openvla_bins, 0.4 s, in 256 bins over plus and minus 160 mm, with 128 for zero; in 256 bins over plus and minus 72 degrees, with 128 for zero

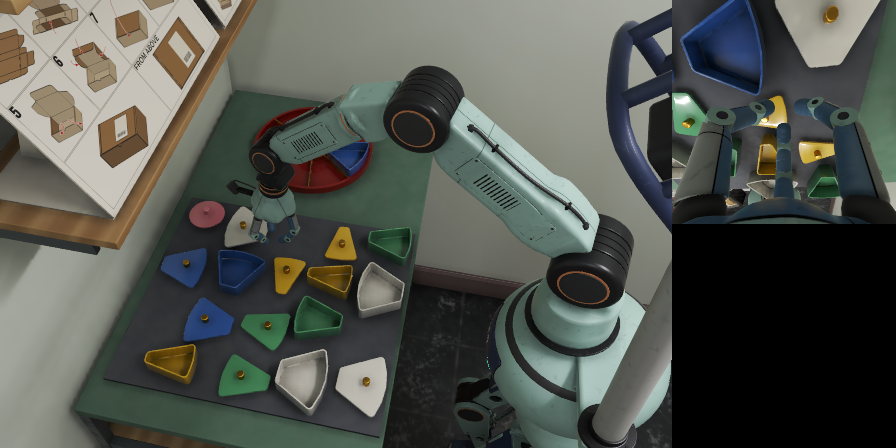R -138 23 1396, -8 64 77, 74 -47 47, 26, tips 0 -21 146, 19 11 147, -18 10 147. Base. Camera 1177, 0 -64 -77

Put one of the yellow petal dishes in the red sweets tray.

77 185 83 131 101 100 47 128 128 128 128 128 128 128 128 128 128 128 128
